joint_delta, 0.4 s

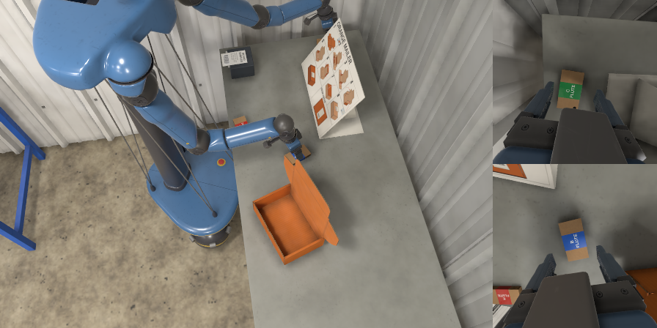R joints -24 13 89 4 -91 -21, 514 -4 858, 16 15 -98, 71 -70 1, 80. L joints 46 39 47 9 -72 -32, 533 645 855, 27 8 -96, 28 -96 0, 79. Torso joints 725. Base. Camera 683 -882 2404, -19 43 -88, 96 29 -6

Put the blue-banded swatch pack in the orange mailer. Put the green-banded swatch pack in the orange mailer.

R496537444504514478500 L500500501500500500500 B500500500
